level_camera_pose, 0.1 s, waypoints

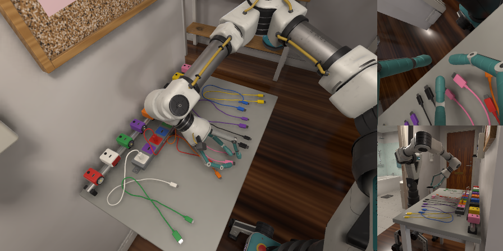R 116 586 326, 68 72 -14, -70 70 15, 30, tips 0 -21 200, 19 11 200, -19 11 200. Base. Camera 681, -3 79 62, 100 4 0
R529647331568572486430570515030t500500500i500500500m500500500 B500500500

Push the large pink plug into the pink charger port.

R531652331571569486432572513030t500499501i501501500
